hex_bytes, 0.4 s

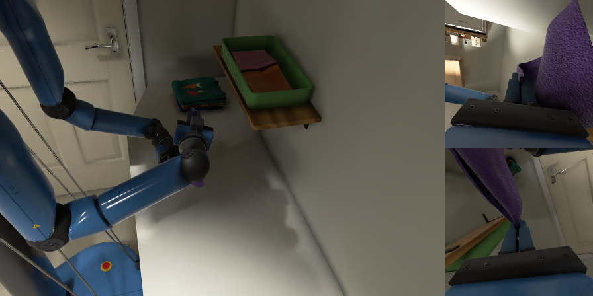R -39 600 731, -6 19 98, -97 -23 -1, 9. L -59 809 718, 60 5 -80, 80 0 60, 7. Base. Camera 1759, 5 70 72, 100 -7 0

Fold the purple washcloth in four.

82380B7BDA298B29A1F227C18167778488B4837EDC800800800
